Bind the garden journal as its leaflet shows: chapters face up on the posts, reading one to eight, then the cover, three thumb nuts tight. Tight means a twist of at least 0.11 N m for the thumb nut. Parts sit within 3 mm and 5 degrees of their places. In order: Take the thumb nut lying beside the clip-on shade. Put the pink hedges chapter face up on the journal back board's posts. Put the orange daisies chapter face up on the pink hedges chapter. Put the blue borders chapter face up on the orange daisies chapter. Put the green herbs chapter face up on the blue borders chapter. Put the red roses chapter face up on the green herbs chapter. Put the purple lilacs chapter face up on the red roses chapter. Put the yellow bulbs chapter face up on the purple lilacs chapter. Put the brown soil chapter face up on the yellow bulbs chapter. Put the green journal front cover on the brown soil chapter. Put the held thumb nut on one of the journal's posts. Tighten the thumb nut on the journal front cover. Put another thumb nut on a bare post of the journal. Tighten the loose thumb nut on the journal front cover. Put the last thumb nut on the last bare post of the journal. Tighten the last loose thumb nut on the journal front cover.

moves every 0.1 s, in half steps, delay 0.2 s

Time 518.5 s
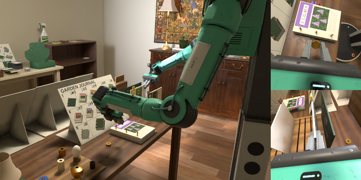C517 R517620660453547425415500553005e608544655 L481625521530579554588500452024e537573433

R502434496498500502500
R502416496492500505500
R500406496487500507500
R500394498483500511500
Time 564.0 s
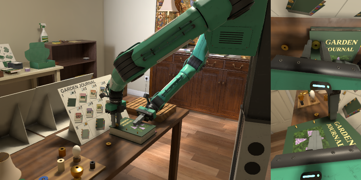C517 R501640549438531428424501565000e598567628 L475640544500600501565499576024e495543464

L496504494
L496504496500500500514
L496504496500500500509
hold
hold
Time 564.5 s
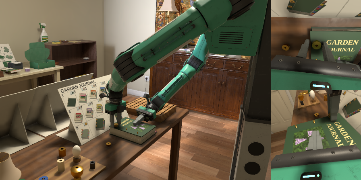C517 R501640549438531428424501565000e598567628 L475640543500600500565500576038e495543464

L502498500500484500500
L502498500498440500500
L500500500498404500500
L500502500500392500500e514518497
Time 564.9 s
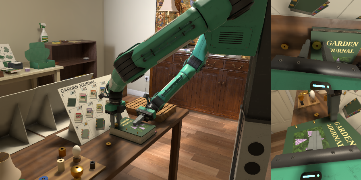C517 R500640549438531428424501565000e598567628 L475640543500600500556500583033e496543464

L500500500500390500500
L500500500498390500500
L500500500498390500500
L500500500498390500500
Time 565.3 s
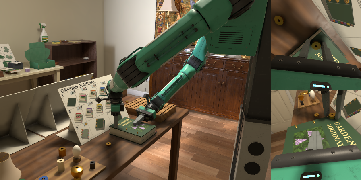C517 R500640549438531428424501565000e598567628 L475640543500600500489500599033e499547463

L500500500498390500500
L500500500500392500500
L502500498500392500500
L500500498498390500500e520520502
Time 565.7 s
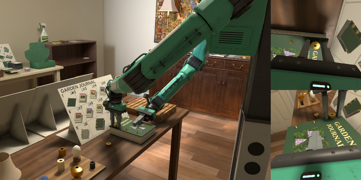C517 R501640549438531428424501565000e598567628 L475640544500600500414500550033e504553463

L500502500498390500500
L500502500498392500500
L502500500498390500500
L500500500500390500500
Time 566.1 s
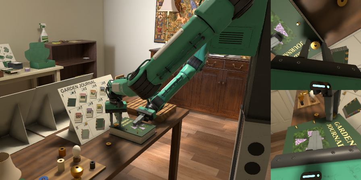C517 R501640549438531428424501565000e598567628 L475640543500600500405500470033e509558463

L500500500500390500500
L500500500498390500500e529520510
L502500500498390500500
L500500500498390500500
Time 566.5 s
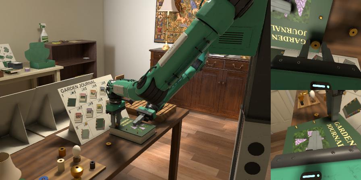C517 R501640549438531428424501565000e598567628 L475640543500600500448500414033e516564464

L500500500500392500500
L500500500500392500500
L500500500498390500500e533516519
L500500502498390500500
